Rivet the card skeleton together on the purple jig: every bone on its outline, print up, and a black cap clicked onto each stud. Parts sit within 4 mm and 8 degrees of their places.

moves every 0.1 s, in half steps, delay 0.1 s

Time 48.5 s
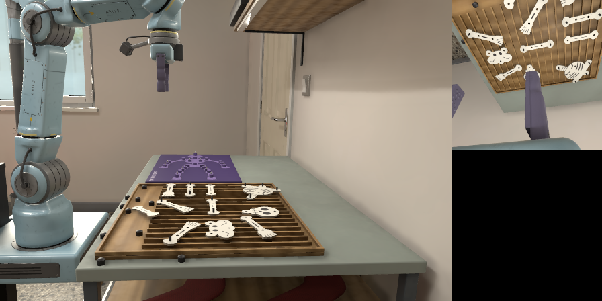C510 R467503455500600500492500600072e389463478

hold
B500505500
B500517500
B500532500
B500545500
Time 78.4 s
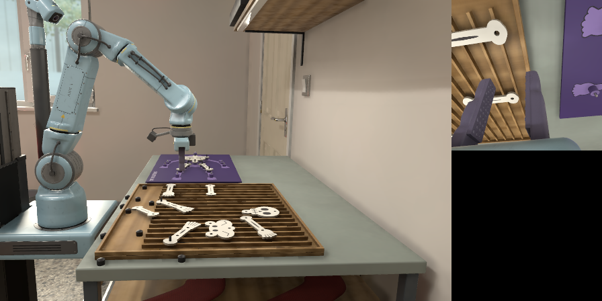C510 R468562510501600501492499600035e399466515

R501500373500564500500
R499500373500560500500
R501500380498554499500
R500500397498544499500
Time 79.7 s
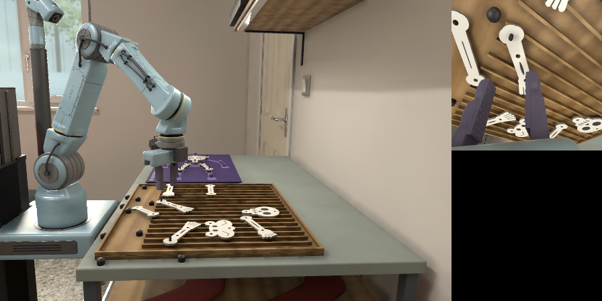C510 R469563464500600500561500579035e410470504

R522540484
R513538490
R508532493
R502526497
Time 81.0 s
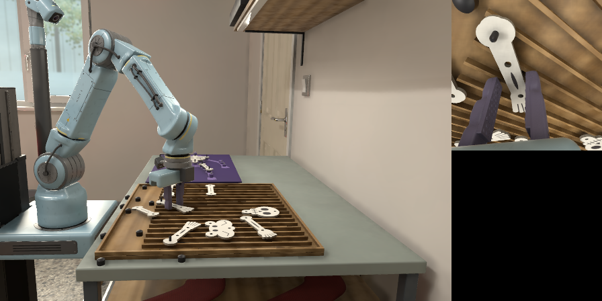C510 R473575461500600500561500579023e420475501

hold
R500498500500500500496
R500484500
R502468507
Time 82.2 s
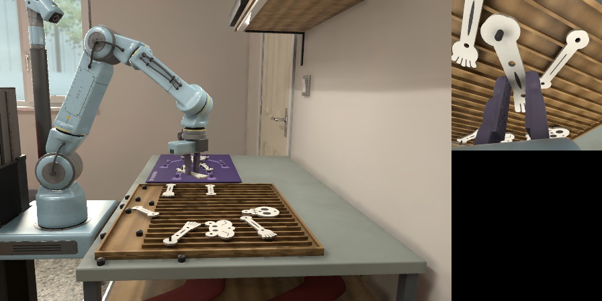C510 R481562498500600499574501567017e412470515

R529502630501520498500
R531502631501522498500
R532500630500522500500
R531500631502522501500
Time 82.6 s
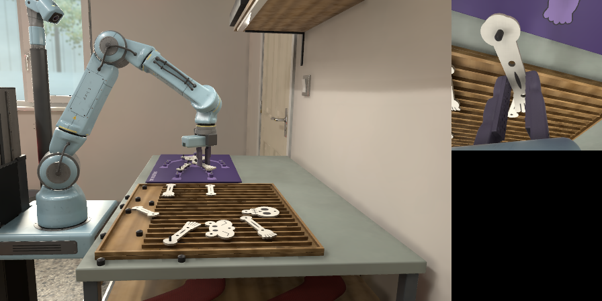C510 R488562526500600500584500554017e414472526

R529500633502522501500
R530500629501520498500
R532500630501520498500e524534571
R531500631500520500500
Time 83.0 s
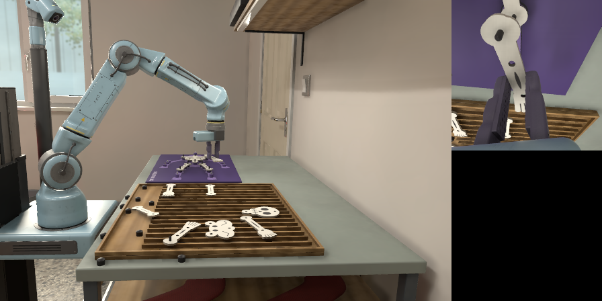C510 R494562555500600500592500540017e419477539

R531504631500520500500
R530510626501518498500
R526522608501514498500
R522532587500512500500
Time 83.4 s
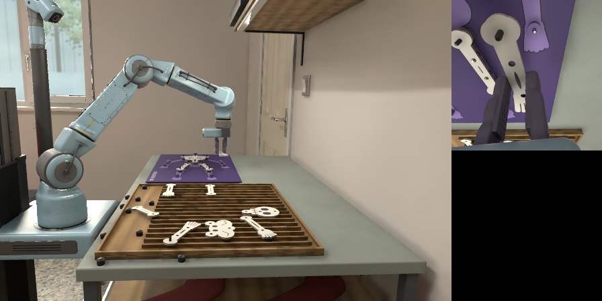C510 R500563583500600500596500527017e425487555

R513536552
R506534522501504498500
R502520504
hold
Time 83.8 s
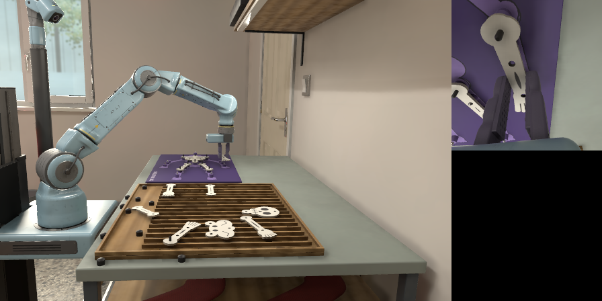C510 R502570592500600500598500522017e429496563

hold
hold
R500502500
R499506502
R498510503497498500500
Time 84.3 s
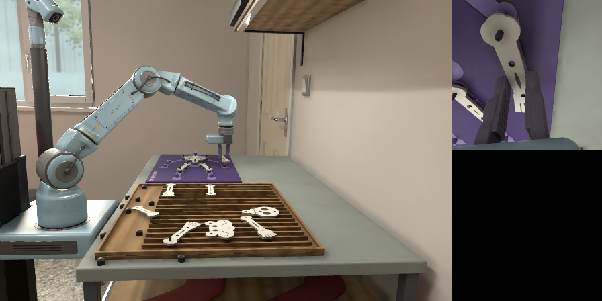C510 R502571592500600500598500522017e430496563

R498512503
R499512502500500500500
R501510498
R501510498
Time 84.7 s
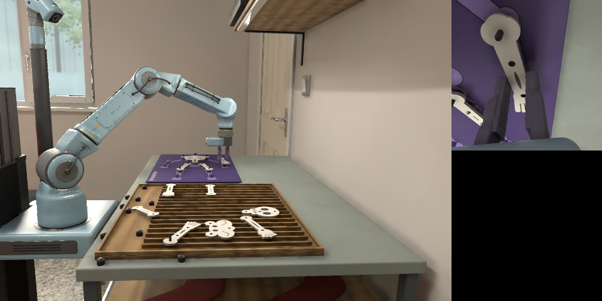C510 R502573593500600499597500522017e430497564

R500508500
R500506500
hold
hold
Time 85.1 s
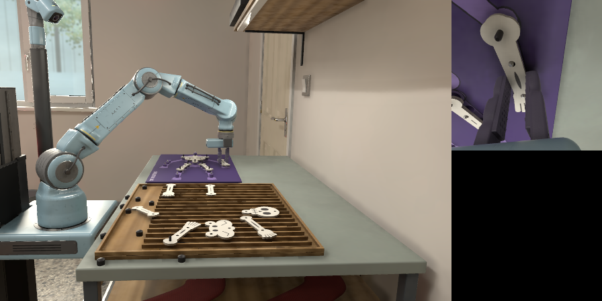C510 R502575593500600499598500522017e430497564

R500500500500500500518
hold
hold
hold
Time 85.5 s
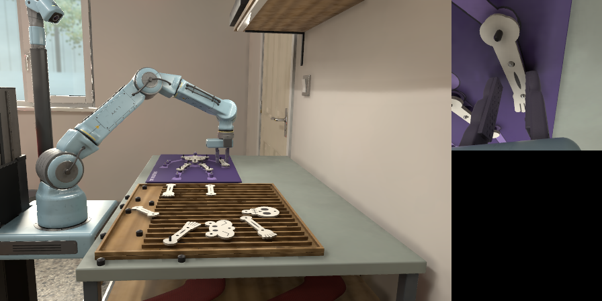C510 R502575593500600499598500522033e430497564

hold
R500498500
R503498500
R504488501
R502474501
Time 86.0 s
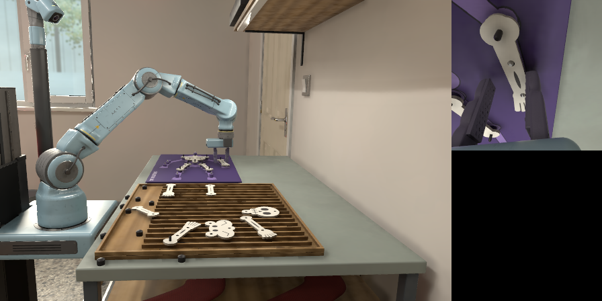C510 R502575593500600499597500522035e430497564

R498458483500502500500
R496448456500504500500
R493452420500508500500
R488468390500510500500
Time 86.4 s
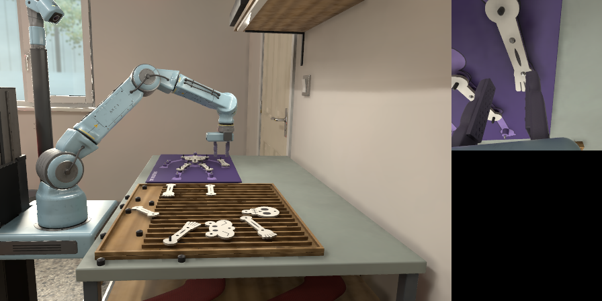C510 R502567589500600499598500521035e428493561

R487484372500512500500
R488494368500512500500
R487498365500514500500
R486500366500514500500
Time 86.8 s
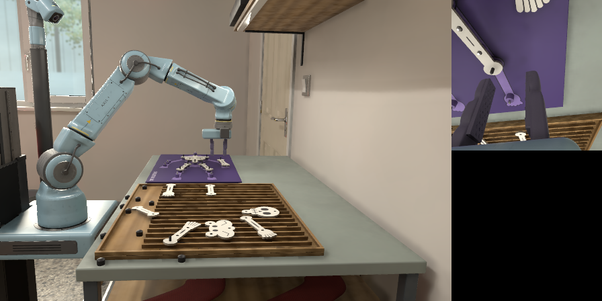C510 R500562563500600499599500513035e424483548

R485500365500516500500
R487500365499516502500
R486500366499514502500
R488500368500514500500
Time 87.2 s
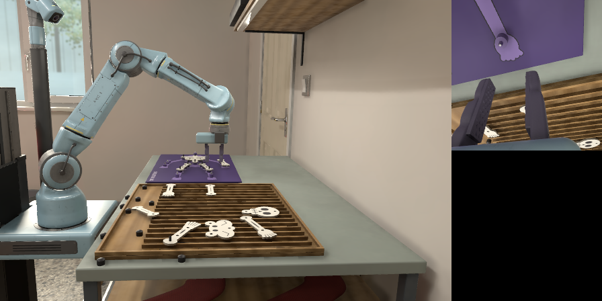C510 R497562533500600500600500501035e422478536

R486498366500516500500
R488500368500516500500
R488502368500516500500
R488500368500516500500
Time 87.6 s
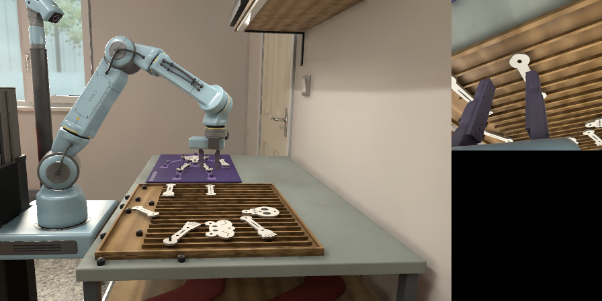C510 R494562504500600500600500490035e423476525

R487500365499516502500
R486500366500514500500
R488500368500514500500
R486500366500514500500
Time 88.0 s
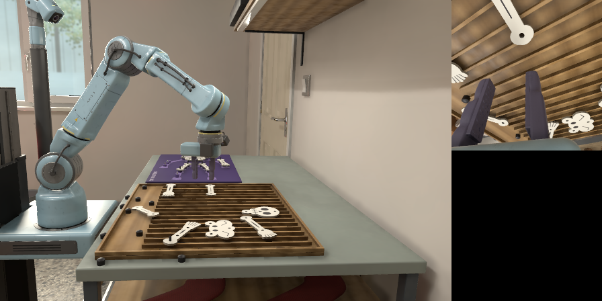C510 R492562475500600500598500479035e427478514

R488500368500514500500
R487500365500514500500
R488500370498512499500
R488500378498512499500
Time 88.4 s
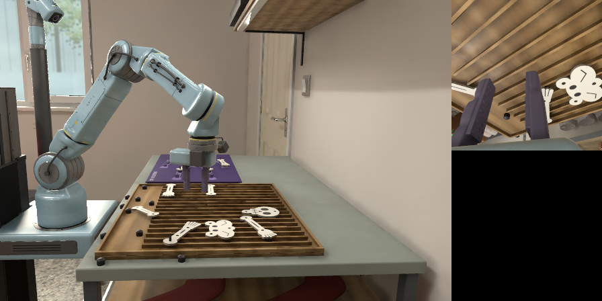C510 R489562446500600501595501469035e433484500

R490500402500510500500
R493506430
R497506460498502499500
R499502484
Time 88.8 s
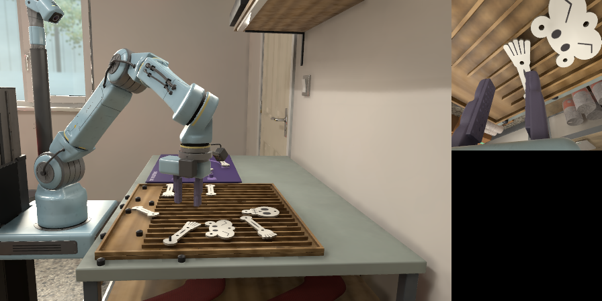C510 R487562425500600501593501463035e437490486

hold
hold
R498502499500500500494
R494516488
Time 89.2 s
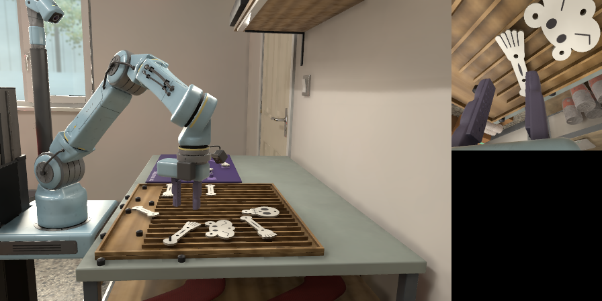C510 R487563423500600500593500462035e438491485

R490532477
R490540477
R491540483
R494532491
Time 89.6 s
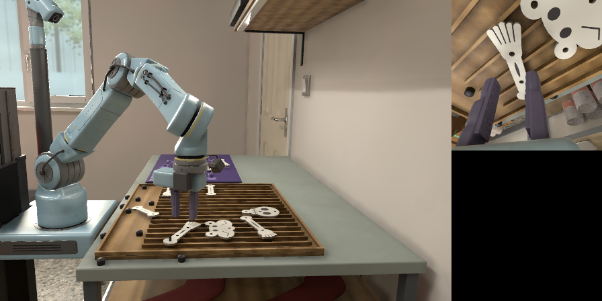C510 R485568419500600500593500462029e439493482

R498526496
R498518499
R500512500
R500506500
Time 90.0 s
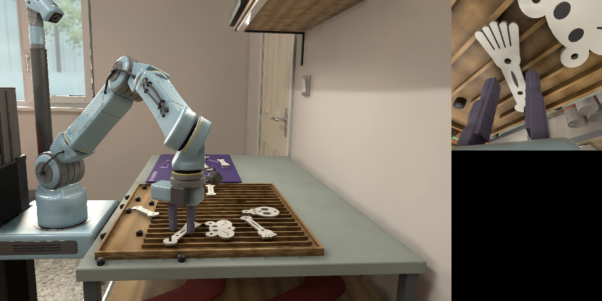C510 R484574418500600500593500462029e440495481

hold
hold
R500500500499500502485
hold
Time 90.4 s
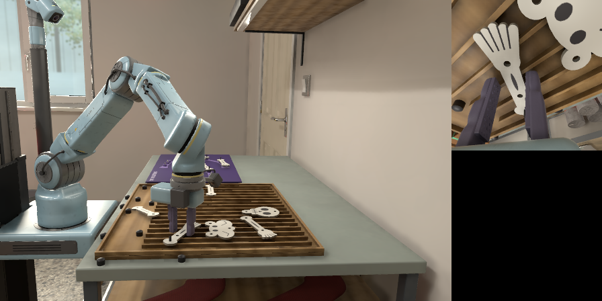C510 R484575418500600500593500462029e440495481

hold
hold
R500496500
R502484501500500500496
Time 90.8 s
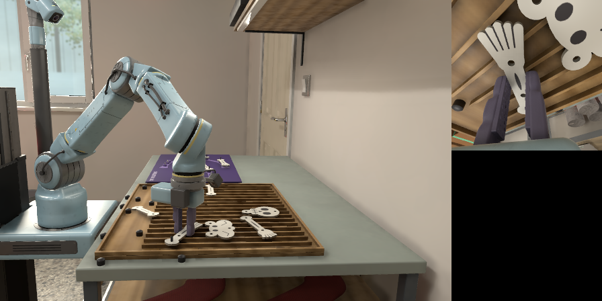C510 R484575418500600500593500462017e440496481

R498470506500498500500
R491456528500484500500
R485450556502470501500
R479458590500454500500
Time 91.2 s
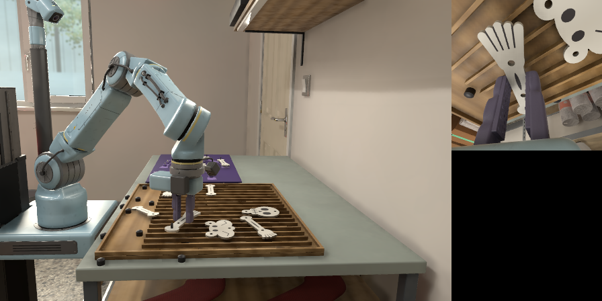C510 R483568422500600500595500470017e438492483

R474472613500442500500
R467484626500434500500
R467494626502430501500
R470500625502428501500
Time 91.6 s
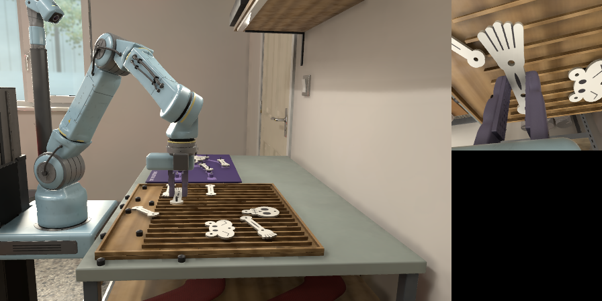C510 R477562446500600500599500513017e425478496

R471500621500430500500
R470500618500430500500
R471500614500430500500
R473502615499430502500
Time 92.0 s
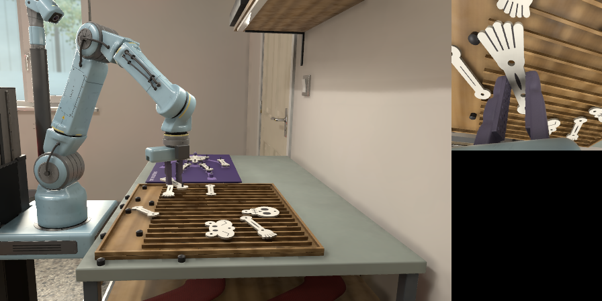C510 R470562472500600500578500562017e410470506

R472500612499430502500
R472500609502430501500
R473500608502430501500
R473500608500430500500
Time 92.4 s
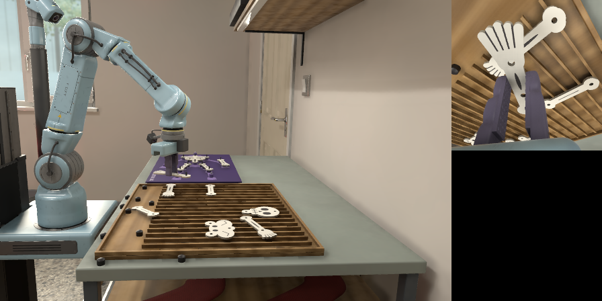C510 R464562496500600500536500593017e399466511

R474498611500430500500
R474500611502430501500
R473500608502430501500
R471500611500430500500
